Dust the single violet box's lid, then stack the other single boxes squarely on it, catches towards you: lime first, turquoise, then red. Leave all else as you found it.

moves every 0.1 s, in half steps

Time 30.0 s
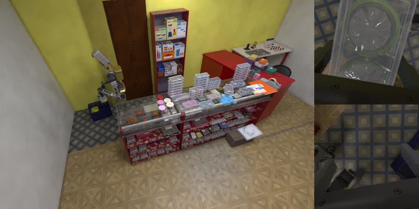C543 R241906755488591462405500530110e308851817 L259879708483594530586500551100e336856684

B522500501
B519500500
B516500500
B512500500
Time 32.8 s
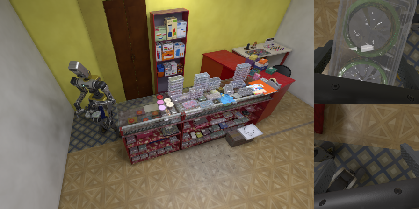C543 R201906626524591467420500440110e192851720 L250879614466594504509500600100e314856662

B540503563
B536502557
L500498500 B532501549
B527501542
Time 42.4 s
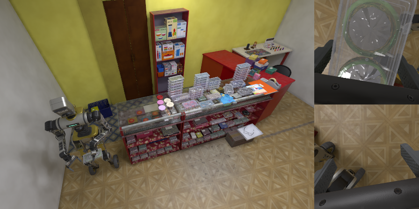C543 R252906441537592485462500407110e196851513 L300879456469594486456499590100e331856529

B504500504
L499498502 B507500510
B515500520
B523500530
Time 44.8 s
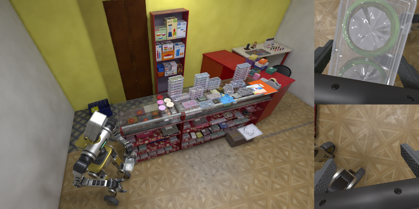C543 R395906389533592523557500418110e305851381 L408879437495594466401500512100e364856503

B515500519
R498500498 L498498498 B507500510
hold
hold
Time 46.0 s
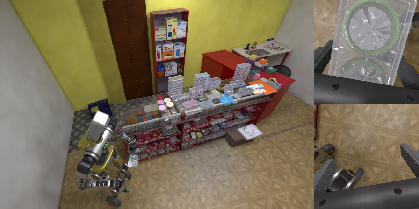C543 R404895386533591523558500418110e313852377 L419873444497594466400500509100e375855508

R535408467502506500500 L561442551e597460570
R535408465502506498500e553510445 L561442551e591450570
R535408467500508498500e558500410 L561442551e583440571
R535408469500510500500e565490400 L559438549500502500500e577430569
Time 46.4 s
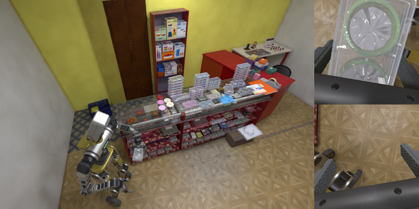C543 R412874378536591522553499415110e324854365 L433860455497594466400500509100e395844523

R535408469502512500500e572480403 L554434547e568420566
R538408471502518498500e574474411 L548428546500504500500e560414561
R540408472502524496500e577466421 L542424542500506500500e551410556
R540414476502530496500e576460429 L534418539500508500500e543406548
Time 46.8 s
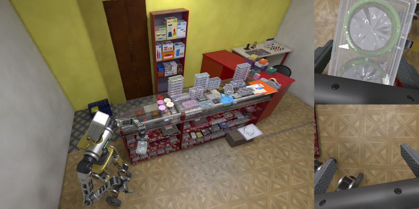C543 R420854372540590517540499408110e341848345 L443844465496594466401500512100e408826536

R538420478502534496500e575456439 L527414536500510500500e534408541
R535428483502536496500e570456452 L525412536500510500500e527414532
R531436485502536496500e565456462 L523418532500508500500e520432520
R529442487502536496500e561456468 L514450519e511462509
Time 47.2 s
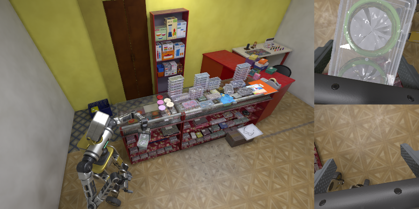C543 R427839368546589506514499401110e356839334 L448826472494594467402500519100e414808543

R529444487500536496500e562452474 L505484506500502500500
R527444490500536496500e560450479
R527444490502536496500e559446481 L500500500
R527446490502536496500e556438477
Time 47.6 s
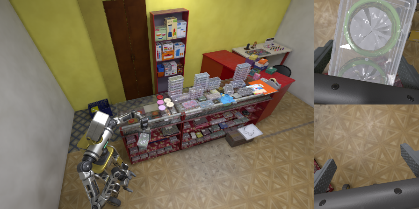C543 R434827366548587493486499401110e370828329 L448826473493594467402500519100e415806544

R525450490502532496500e548428474
R515468493502520498500e526450482
Re507480493
hold
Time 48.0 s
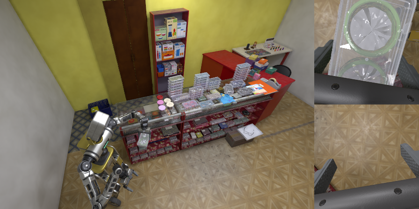C543 R436821364548587487474500403110e376817325 L448826472493594467402500519100e415806544

hold
hold
B502500500
B506500500
B511500501
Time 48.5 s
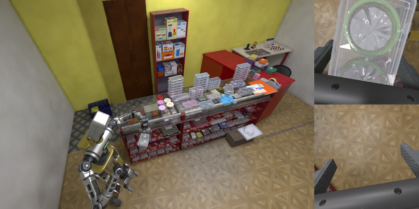C543 R438821364548587487474500403110e377818325 L450826472493594467402500519100e416806543

B515500501
B519500502
B524500502
B528500502
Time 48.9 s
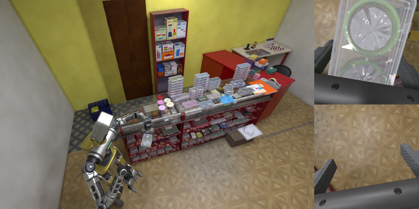C543 R447821362548587488475500403110e385818323 L458826470494594467402500519100e423806542

B532500502
B536500503
B540500503
B543500503
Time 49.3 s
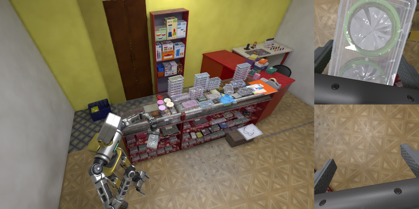C543 R463821359548587488476500403110e401818319 L474826467494594467402500518100e437806538

B547500503
B550500504
B554501504
B557501505
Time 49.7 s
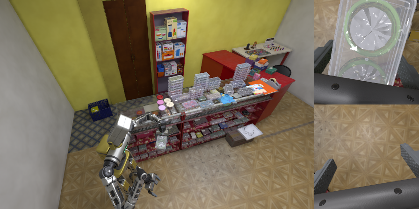C543 R486821355548587489477500403110e424818315 L495826463494594467401500517100e457806534

B559500505
B562500505
B564500504
B566500505
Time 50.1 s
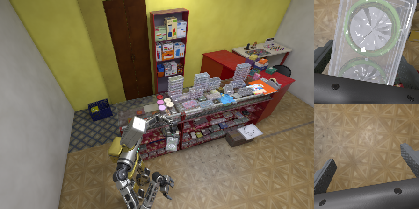C543 R510821350549587489478500402110e452818309 L518826459495594467401500515100e482806529

B568500505
L500498500 B570501505
B572501505
B573500506
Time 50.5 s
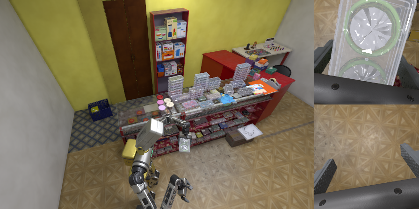C543 R546821345549587490480500402110e483818303 L552826454495594466401500514100e511806523

B574500506
B574500506
B575501506
B575501506
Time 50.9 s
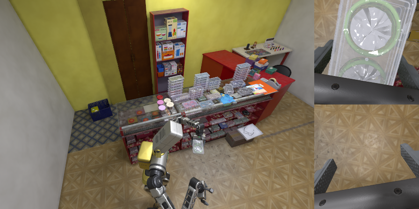C543 R579821340549587491482500402110e517818297 L583826449496594466401500512100e541806518

B575500505
B574500505
B574500506
B573501506
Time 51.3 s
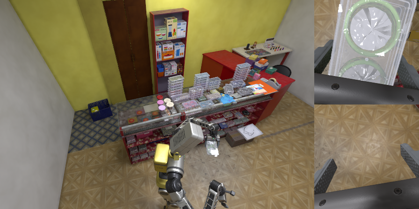C543 R612821336549587492483500401110e551818292 L614826445496594466401500510100e571806513

B572501505
B570500505
B569500505
B567500505
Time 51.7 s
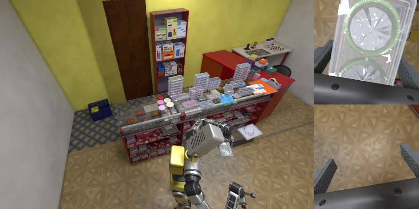C543 R644821333549587493485500401110e584818288 L644826441497594466400500509100e600806509

B565500505
B562500505
B559501505
B557501504
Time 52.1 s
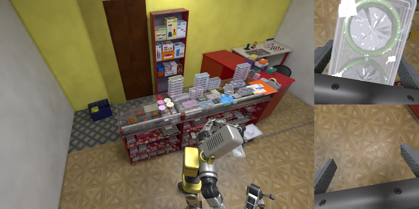C543 R671821331549587494486500401110e613818285 L670826439497594466400500507100e625806506

B554500504
B551500504
B547500504
B544500503
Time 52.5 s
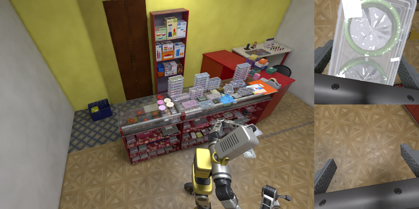C543 R694821329549587494488500401110e637818282 L691826437498594466400500506100e646806504

B541500503
B537500503
B532500503
B528500502
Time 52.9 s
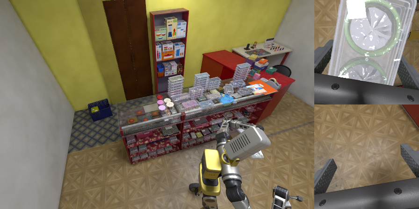C543 R710821328549587495488500401110e654818280 L706826436498594466400500505100e662806502

B524500502
B520500501
B516500501
B512500501
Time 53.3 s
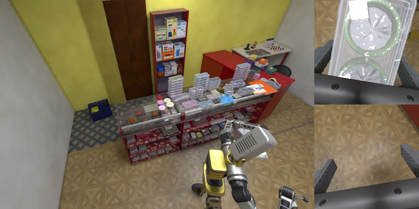C543 R718821327549587495489500401110e663818280 L714826436498594466400500505100e670806501

B507500501
hold
B502500502
B505500507
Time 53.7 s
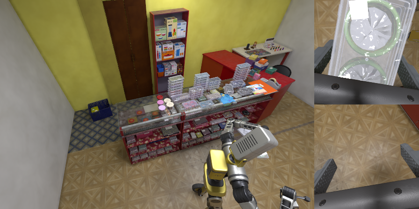C543 R720821328550587495489500401110e666818279 L715825436498594466400500504100e672806501

B509500514
B513500519
B517501524
B521501529
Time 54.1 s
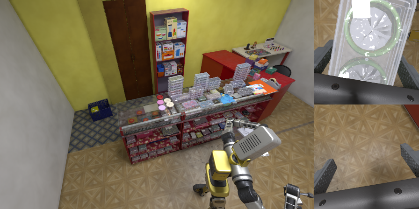C543 R730821334550587498496500400110e677818282 L718825442501594466400500498100e671806504

R502500502 L500500502 B524501535
B527501540
B530501545
B533501549
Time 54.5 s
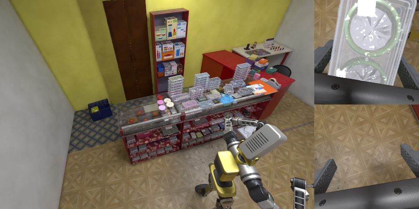C543 R748821348550587504508500400110e701818289 L723826454505594466401500485100e668806509

B536502553
B539502558
R501500503 B542502562
B544503565
